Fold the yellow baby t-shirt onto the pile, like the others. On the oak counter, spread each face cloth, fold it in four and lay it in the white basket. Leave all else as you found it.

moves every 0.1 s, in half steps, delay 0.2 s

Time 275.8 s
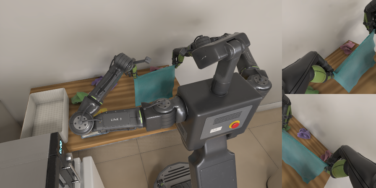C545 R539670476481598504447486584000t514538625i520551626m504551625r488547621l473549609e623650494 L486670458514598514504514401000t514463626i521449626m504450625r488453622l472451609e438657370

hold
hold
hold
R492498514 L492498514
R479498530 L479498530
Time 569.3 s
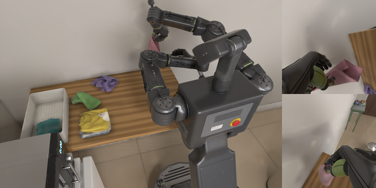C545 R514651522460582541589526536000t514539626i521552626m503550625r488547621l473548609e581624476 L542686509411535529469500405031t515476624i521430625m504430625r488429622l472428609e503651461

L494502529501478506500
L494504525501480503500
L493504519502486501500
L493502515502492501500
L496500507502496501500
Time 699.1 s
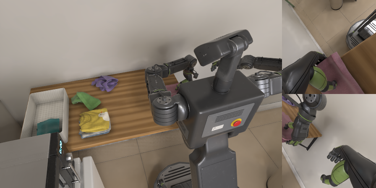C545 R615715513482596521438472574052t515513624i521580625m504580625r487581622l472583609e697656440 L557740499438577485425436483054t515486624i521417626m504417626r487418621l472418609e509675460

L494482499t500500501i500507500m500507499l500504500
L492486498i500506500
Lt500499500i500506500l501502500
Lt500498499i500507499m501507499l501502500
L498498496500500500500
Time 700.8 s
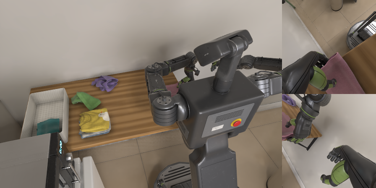C545 R615715513482596521438472574052t515513624i521580625m504580625r487581622l472583609e697656440 L559734499437577486425436483044t515482625i521423626m504422625r487423622l473421609e509673460

L494488499
L492486498i500500499m500505499
L493486496i500499500m500501499
L496490495i500498500m500498500
Lm500497500
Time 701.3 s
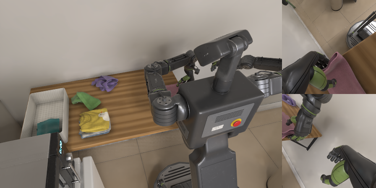C545 R615715513482596521438473574052t515513624i521580625m504580625r487581622l472583609e697656440 L558731499437576486426436483041t515482625i521426625m504427625r487424622l473421609e508672460

hold
hold
hold
L501500498t500497500i500502500m500502500r500502500l500502500
L506502499t500494500i500505500m500504500r500505500l500505500
L506502499m500504500r500505500
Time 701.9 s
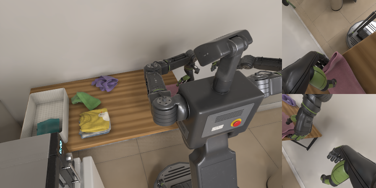C545 R615715513482596521438472574052t515513624i521580625m504580625r487581622l472583609e697656440 L558731498437576486426435483043t515482625i521424625m504424625r487424622l473421609e508671460

L503502499t500495500i500505500m500504500r500505500l500505500
L503502499t500495500i500505500m500504500r500505500l500505500
L504502498t500495500i500505500m500504500r500505500l500505500
L504500498t500495500i500505500m500504500r500505500l500505500
L504500498t500495500i500505500m500504500r500505500l500505500
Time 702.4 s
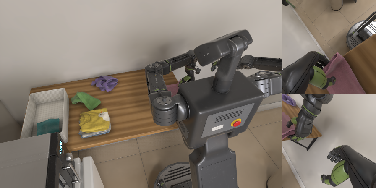C545 R615715513482596521438472574052t515513624i521580625m504580625r487581622l472583609e697656440 L559732499437576486426435483029t515475625i521431625m504430625r487431622l472428609e510672461

L506502499t500495500i500505500m500504500r500505500l500505500
L504502500t499495500i500505500m500504501r500505500l500505500
L503500499t499495500i500505500m500504501r500505500l500505500
L503500499t500495500i500505500m500505500r500505500l500505500
L502500497t500494500i500506500m500506500r500505500l500505500
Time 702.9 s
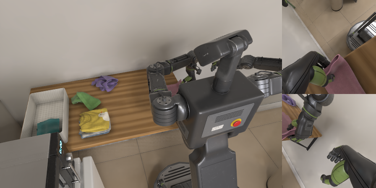C545 R615715513482596521438472574052t515513624i521580625m504580625r487581622l472583609e697656440 L561733499437576486426435483015t515467625i521439626m504436625r487439622l472437609e512672461

L502500497t500494500i500506500m500506500r500505500l500506500
Lt500494499i500507499m500506499r500506500l500506500
Lt500491499i500508499m500506499r500506500l501506500
Lt500496498m500506499r500506500l501506500
Lt500496498i499504498m500506499
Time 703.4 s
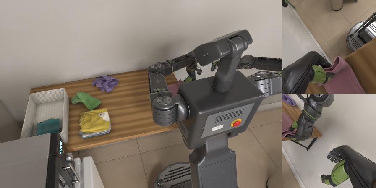C545 R615715513482596521438472574052t515513624i521580625m504580625r487581622l472583609e697656440 L562733499437576486426435483004t515463626i521444627m504443626r487446622l472444609e513672461

L497496498t500495498m500507499
Lt500492498i499505499m500502499
Lt501485496i500509498m501503498
L499498497t502478493i499513496m501505497
Lt503473490i499515494m501507496
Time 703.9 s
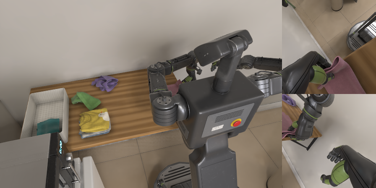C545 R615715513482596521438472574052t515513624i521580625m504580625r487581622l472583609e697656440 L561733499437576486426436483003t515465626i521446626m504448627r487453622l473451609e512672461

hold
hold
hold
L491484495501500494500
L485472493503500488500
L480468495504500486500
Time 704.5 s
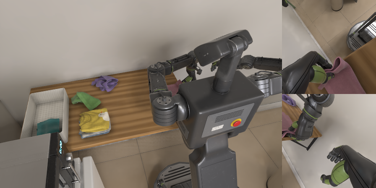C545 R615715513482596521438472574052t515513624i521580625m504580625r487581622l472583609e697656440 L561733499437576486426436483001t515463626i523447626m505447626r487453622l473451609e513672461

L478468494504500486500
L478470494504500486500
L479472492503500483500
L479470492503500483500
L476470493504500482500i496515494e453494488
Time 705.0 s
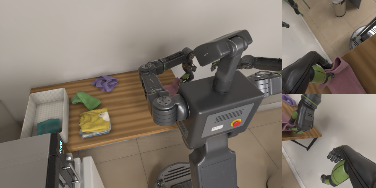C545 R615715513482596521438472574052t515513624i521580625m504580625r487581622l472583609e697656440 L557726499447584489418446481001t516463626i524447626m505447626r487453622l473451609e500671459

L474472493504500482500
L474474493504500482500
L475478492504500482500
L473480490503500480500
L470482491504498479500
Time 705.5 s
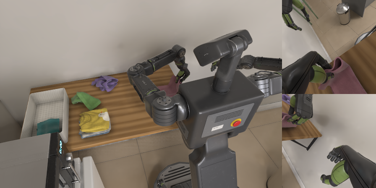C545 R615715513482596521438472574052t515513624i521580625m504580625r487581622l472583609e697656440 L552720497461592492411460479001t514462625i521446627m505447626r487453622l473451609e486671455

L467484492505500477500
L466486491506500478500
L464488490506500478500
L464490490505500477500
L464492490505500477500
